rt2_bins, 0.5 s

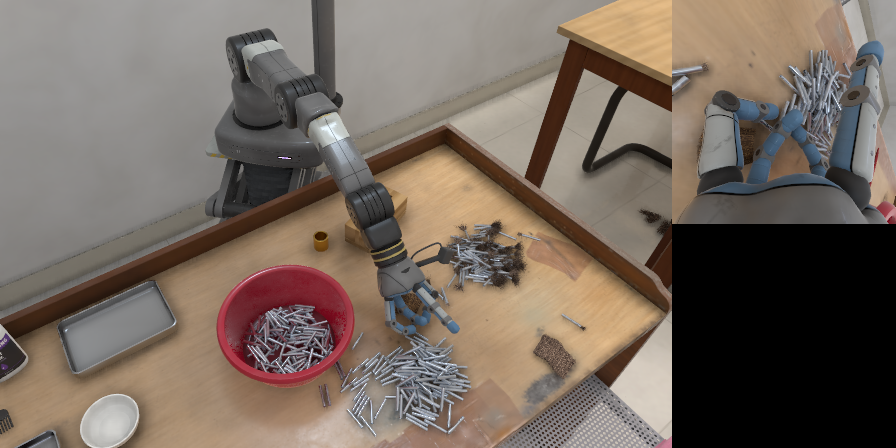R 558 453 15, 50 49 -72, 77 -62 11, 20, tips 0 -17 111, 87 0 116, 0 16 111, 15 0 104. Camera 1070 422 797, -67 -15 -72, -21 98 -1

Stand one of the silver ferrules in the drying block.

0 128 127 121 128 128 126 215 128 128 128 129 128 127 128 128 128 128 128 125
